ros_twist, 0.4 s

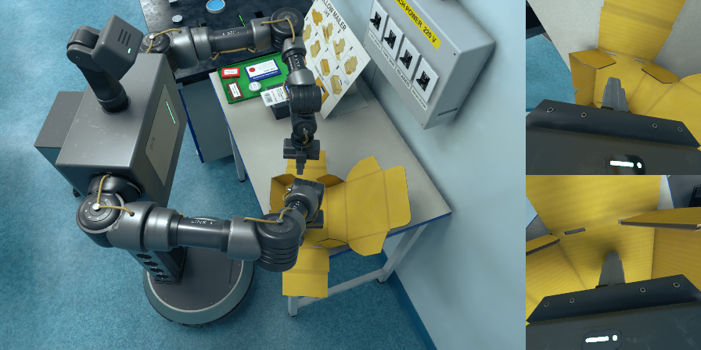R 509 -67 895, 0 7 -100, -100 -5 0, 0. L 486 95 1002, -2 -20 -98, 100 1 -2, 0. Base. Camera 484 -594 2121, -9 51 -86, 99 9 -5

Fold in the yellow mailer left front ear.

right_twist: {linear: {x: 0.000, y: 0.000, z: 0.000}, angular: {x: 0.00, y: 0.00, z: 0.00}}
right_gripper: {position: 0.000}
left_twist: {linear: {x: 0.075, y: 0.016, z: 0.021}, angular: {x: 0.38, y: 0.17, z: -0.01}}
left_gripper: {position: 0.000}
cmd_vel: {linear: {x: 0.000, y: 0.000}, angular: {z: 0.000}}
